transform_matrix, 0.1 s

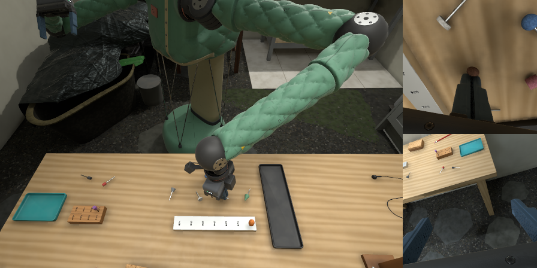R 584 -24 1128, 47 57 -67, 71 -70 -10, 110. L 504 736 826, -7 20 -98, -96 -30 0, 2. Camera 741 901 1473, -43 -47 -77, -72 69 -2
right matrix: 0.528 0.707 0.470 0.584 0.426 -0.699 0.574 -0.024 0.735 -0.102 -0.670 1.128; gripper: 0.110
left matrix: 0.288 -0.955 -0.066 0.504 -0.934 -0.295 0.201 0.736 -0.212 0.004 -0.977 0.826; gripper: 0.002

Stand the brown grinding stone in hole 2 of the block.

right matrix: 0.527 0.708 0.471 0.583 0.425 -0.699 0.575 -0.024 0.736 -0.102 -0.669 1.128
left matrix: 0.110 -0.993 -0.043 0.504 -0.963 -0.117 0.244 0.739 -0.247 0.015 -0.969 0.844; gripper: 0.000
